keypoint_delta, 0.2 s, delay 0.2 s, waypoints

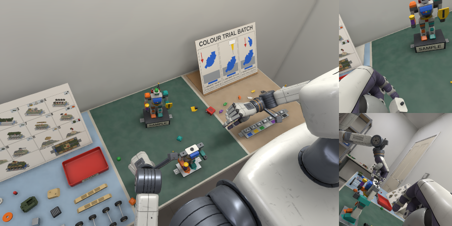R 296 808 569, -64 70 -30, -64 -71 -30, 19, tips 15 23 124, 15 71 126, 7 43 74, -10 41 66, -21 39 59. L -31 821 378, 25 95 18, 60 0 -80, 14, tips 15 -27 124, 15 -67 125, 7 -45 62, -10 -42 56, -22 -41 51. Base. Camera 960, 4 79 61, 100 -5 0

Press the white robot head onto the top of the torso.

R500499500503504503497499500t500500500i500501500m500500500r500500500l500500499 L506490516529486503555486486t501487497i502514496m500500501r500501501l501501501 B500500501
